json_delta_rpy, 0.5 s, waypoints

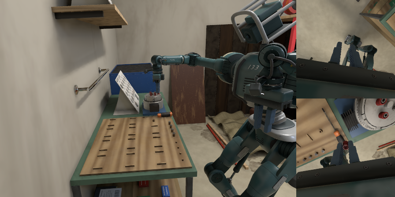R 456 -416 184, 0 1 -100, -35 -94 -1, 15. L 298 361 266, -1 0 -100, 30 -95 0, 21. Base. Camera 703 823 536, -13 -94 -30, -99 16 -5

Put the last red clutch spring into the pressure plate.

{"right": {"position": {"x": -1.9, "y": -132.8, "z": -2.3}, "rotation": {"roll": -0.3, "pitch": 0.3, "yaw": -2.4}, "grip": 0.09}, "left": {"position": {"x": 0.7, "y": -0.1, "z": -0.1}}, "base": {"forward": 0.1, "left": -0.1, "turn_left": 0.0}}
